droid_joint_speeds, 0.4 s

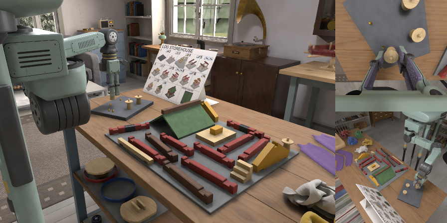R joints -92 98 83 79 83 98 11, 588 462 898, -1 -1 -100, 2 -100 1, 33. Torso joints 618. Base. Camera 65 -613 1253, 58 73 -37, 78 -62 0

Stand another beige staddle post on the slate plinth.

[0.04, -0.05, 0.06, -0.20, 0.06, -0.05, 0.18, 0.80, 0.000, 0.000, 0.000, 0.000]
